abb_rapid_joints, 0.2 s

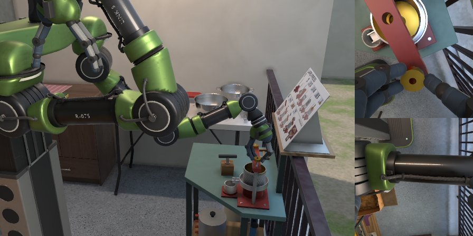R joints 6 91 122 4 108 -3, 237 -244 1569, 0 0 -100, 100 0 0, 126, tips 0 -75 146, 12 74 147, -12 74 147. L joints 15 36 79 25 -85 141, 700 341 1043, -2 2 -100, 88 -48 -3, 20, tips 0 20 145, 12 -17 147, -12 -18 146. Torso joints 699. Base. Camera 631 -930 1762, -19 90 -40, 98 20 -1
T_ROB_R: MoveAbsJ [6.1,90.7,121.6,4.1,107.8,-3.4], vmax, fine, tool0;
T_ROB_R: g_MoveTo 126.1;
T_ROB_R: Set_thumb [0.0,-74.8,145.6];
T_ROB_R: Set_index [11.5,73.6,146.7];
T_ROB_R: Set_middle [-11.5,73.6,146.7];
T_ROB_L: MoveAbsJ [15.0,36.2,78.7,25.3,-85.3,140.7], vmax, fine, tool0;
T_ROB_L: g_MoveTo 20.4;
T_ROB_L: Set_thumb [0.0,19.7,144.8];
T_ROB_L: Set_index [11.5,-17.1,146.8];
T_ROB_L: Set_middle [-11.5,-18.4,146.3];
Set_torso [699.3];
Set_base [0.0,0.0,0.0];

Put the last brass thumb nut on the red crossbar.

T_ROB_L: MoveAbsJ [14.9,35.8,78.4,25.2,-84.6,140.5], vmax, fine, tool0;
T_ROB_L: g_MoveTo 5.8;
T_ROB_L: Set_thumb [0.0,8.8,140.8];
T_ROB_L: Set_index [11.5,-7.7,142.9];
T_ROB_L: Set_middle [-11.5,-8.7,142.5];
Set_base [0.0,-0.2,0.0];
